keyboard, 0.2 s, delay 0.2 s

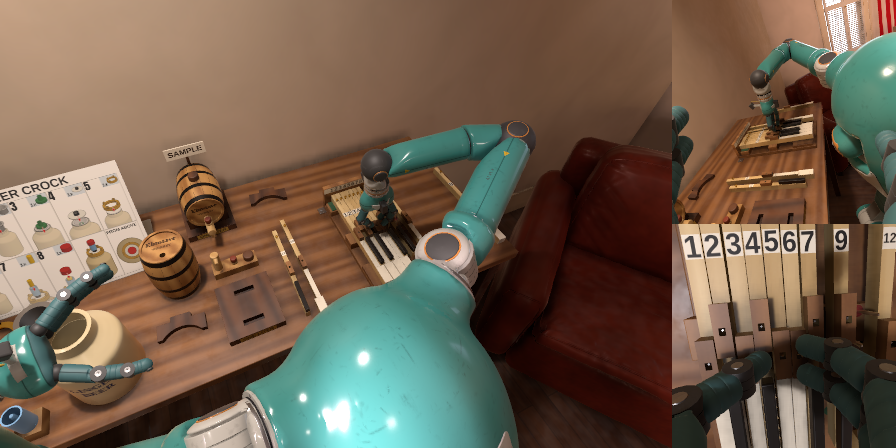R 108 799 707, 8 98 16, 91 -14 39, 17, tips 0 -17 146, 12 16 147, -12 17 146. L -306 500 260, 81 7 58, 52 35 -78, 126, tips 0 75 145, 12 -74 147, -12 -74 147. Base. Camera 893, 0 75 66, 100 0 0

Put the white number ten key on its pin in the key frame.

R> a34 r3 s15 k1
